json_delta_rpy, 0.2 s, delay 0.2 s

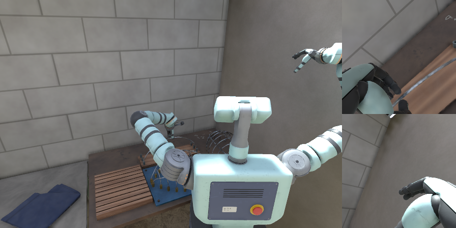R 378 -352 687, 62 35 -70, 78 -28 55, 81, tips 13 -10 103, 18 89 104, 3 90 105. L 587 247 140, -11 -19 -98, -92 -36 17, 5, tips 15 -27 91, 15 -52 92, 5 -37 62. Base. Camera -548 240 827, 92 1 -40, 1 -100 0

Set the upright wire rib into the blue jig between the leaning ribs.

{"left": {"grip": 0.00, "thumb": {"thumb_x": 0.0, "thumb_y": -1.2, "thumb_z": 0.1}, "index": {"index_x": -0.1, "index_y": 4.4, "index_z": 0.1}}}
